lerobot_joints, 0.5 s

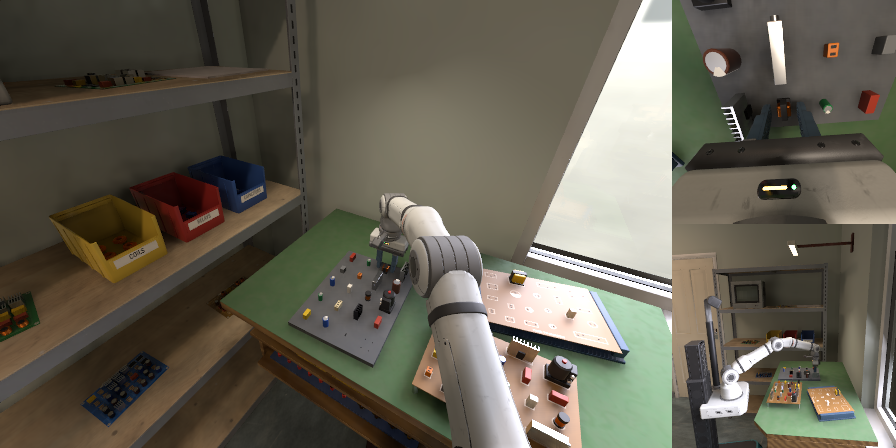R joints -19 59 50 0 70 31, 747 235 37, 0 1 -100, 21 98 1, 36. Torso joints 407. Base. Camera 9 177 659, 81 25 -54, 30 -96 0
{"j1.pos": -18.8, "j2.pos": 59.3, "j3.pos": 50.2, "j4.pos": 0.2, "j5.pos": 70.2, "j6.pos": 30.9, "grip.pos": 33, "t1.pos": 406.5, "forward.pos": 0.0, "left.pos": 0.0, "turn_left.pos": 0.0}

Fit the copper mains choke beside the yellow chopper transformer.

{"j1.pos": -18.8, "j2.pos": 59.6, "j3.pos": 50.3, "j4.pos": 0.2, "j5.pos": 69.8, "j6.pos": 30.7, "grip.pos": 0, "t1.pos": 406.5, "forward.pos": -0.1, "left.pos": 0.0, "turn_left.pos": 0.0}
